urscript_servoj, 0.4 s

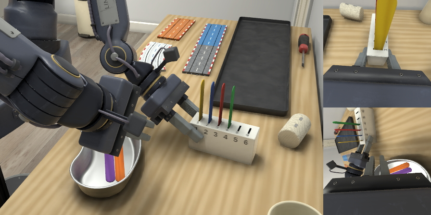R joints 31 31 19 104 30 37 -28, 509 -187 114, 32 67 -68, -12 -68 -72, 12. L joints -34 63 -6 100 -135 39 -34, 585 -57 41, 82 -12 -56, -14 -99 0, 44. Torso joints 466. Camera 687 -674 494, -24 80 -54, 96 29 0
servoj([0.5484, 0.5493, 0.3323, 1.8183, 0.5304, 0.6520, -0.4872]) # right
rq_move(226) # right
servoj([-0.6016, 1.1013, -0.1086, 1.7501, -2.3647, 0.6839, -0.5889]) # left
rq_move(154) # left
set_torso([0.466])

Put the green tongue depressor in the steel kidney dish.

servoj([0.5871, 0.6187, 0.4298, 1.7190, 0.4881, 0.6923, -0.7343]) # right
servoj([-0.6015, 1.1015, -0.1085, 1.7504, -2.3660, 0.6855, -0.5880]) # left
rq_move(177) # left
